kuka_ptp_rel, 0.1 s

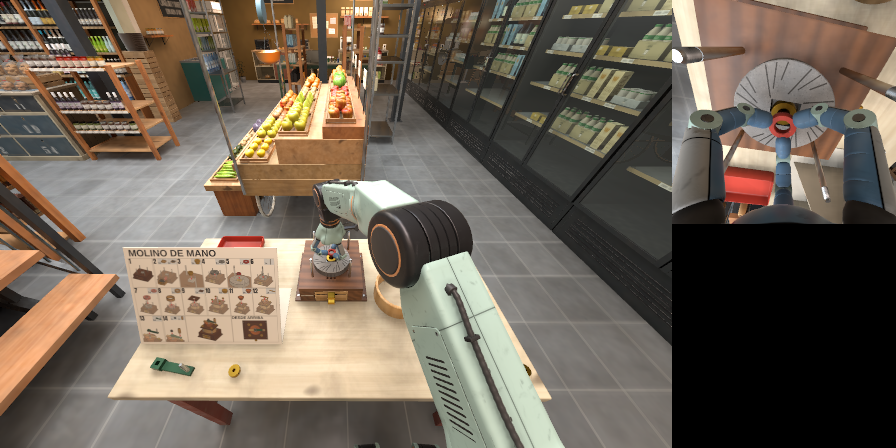R joints -21 43 65 -5 62 -136, 574 225 126, 3 -1 -100, -94 34 -3, 25, tips 0 -22 132, 18 9 131, -17 9 131. Torso joints 222. Base. Head 0 41. Camera 59 210 717, 75 0 -66, 0 -100 0

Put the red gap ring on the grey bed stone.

PTP_REL {A1 0.00, A2 0.33, A3 0.23, A4 -0.04, A5 -0.57, A6 0.06}
GRIP(10.4)
